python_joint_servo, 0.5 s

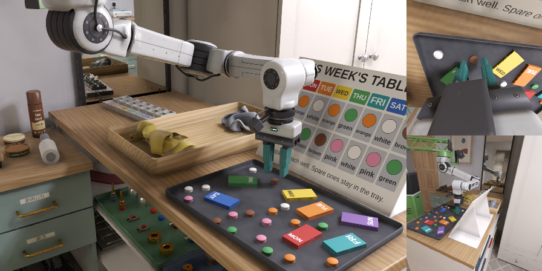R joints 10 72 90 101 -72 -93 -106, 523 -396 43, 0 0 -100, -9 -100 0, 30. Torso joints 446. Base. Camera -363 -707 464, 81 47 -34, 50 -87 0
arm.servo_j([0.176, 1.258, 1.576, 1.765, -1.265, -1.624, -1.846])
arm.gripper.move(0.030)
torso.move(0.446)
base.move(0.000, 0.000, 0.000)

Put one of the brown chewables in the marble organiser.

arm.servo_j([0.169, 1.235, 1.596, 1.758, -1.238, -1.608, -1.837])
arm.gripper.move(0.025)
